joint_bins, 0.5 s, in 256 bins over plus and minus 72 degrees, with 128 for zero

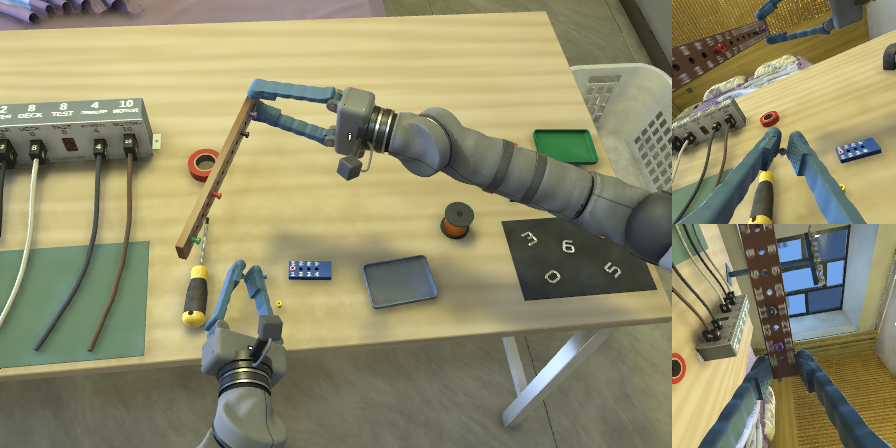R joints 51 15 -53 73 -126 9 78, 773 65 245, 73 69 0, 0 0 100, 29. L joints 60 63 -98 118 -30 -42 -89, 588 192 133, 88 -43 -22, -48 -71 -52, 8. Camera 175 340 942, 44 -31 -84, -52 -86 5

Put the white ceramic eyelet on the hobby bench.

128 128 128 128 128 128 128 33 132 122 123 111 150 159 137 17
